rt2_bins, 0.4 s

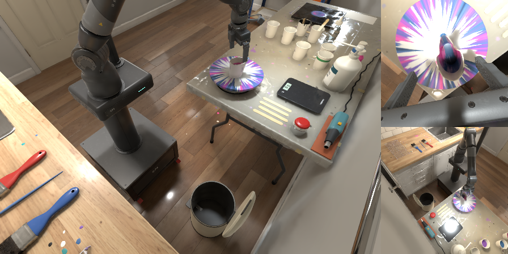R 456 491 931, 8 15 -99, 88 -48 0, 110. Camera 827 -291 1457, -40 46 -80, 77 64 -1

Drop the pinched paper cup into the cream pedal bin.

0 137 128 90 128 128 134 61
